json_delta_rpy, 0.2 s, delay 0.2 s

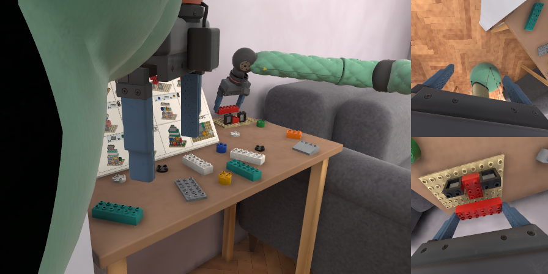R 927 -352 800, 41 -13 -91, 29 96 0, 94. L 407 434 995, 0 0 -100, 41 -91 0, 110. Base. Camera 177 645 1113, 62 -71 -34, -75 -66 3

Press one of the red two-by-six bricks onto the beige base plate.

{"right": {"position": {"x": 1.8, "y": -1.2, "z": -8.0}, "grip": 0.77}}
